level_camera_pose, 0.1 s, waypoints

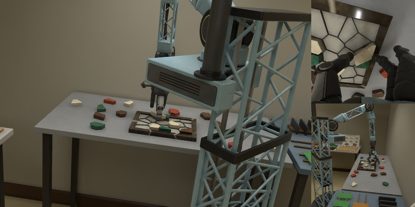R 82 627 1694, 1 100 4, -5 -3 100, 53, tips 0 -40 176, 30 94 176, 0 36 178, -30 95 177. Base. Camera 681, 3 33 94, 99 -11 0
R521657673501600504495497600053t500500500i500500500m500500500r500500500 B500500500

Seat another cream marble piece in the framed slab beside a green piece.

R521658673501600504495496600055t500499500m500501500
